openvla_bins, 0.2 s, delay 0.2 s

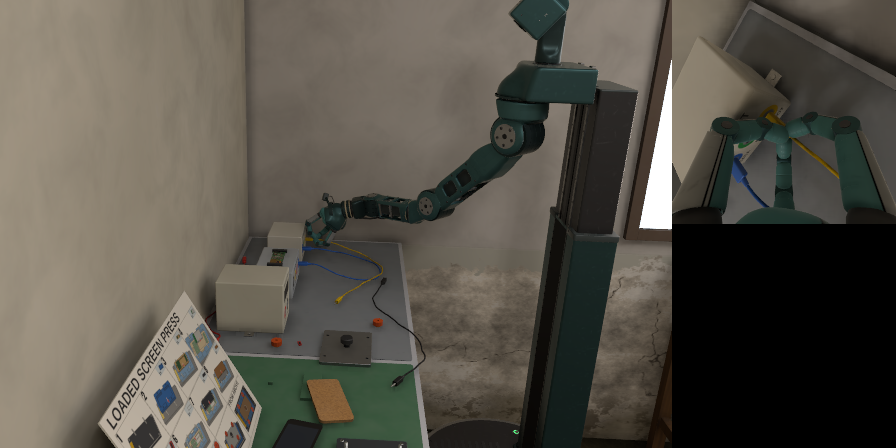R -77 53 2144, -62 66 43, 79 54 29, 0, tips 0 -3 132, 9 5 137, -10 6 137. Base. Camera 791, 3 -95 -33

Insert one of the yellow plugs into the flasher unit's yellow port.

136 128 127 128 128 128 25 128 128 128 128 128 128 128 128 128 128 128 128
